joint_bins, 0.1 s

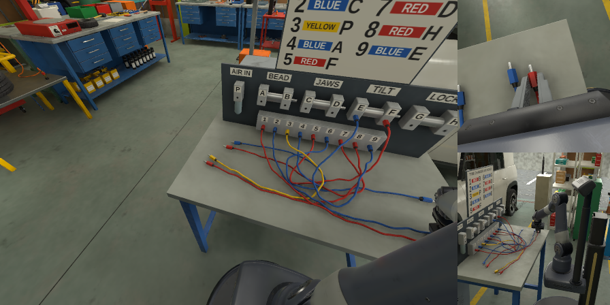R joints 43 20 104 -42 37 75, 324 -371 17, 2 -58 -82, -100 -4 1, 16. Torso joints 325. Base. Camera 17 176 531, 66 20 -73, 29 -96 0

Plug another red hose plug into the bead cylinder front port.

128 127 127 130 130 125 0 128 128 128 128
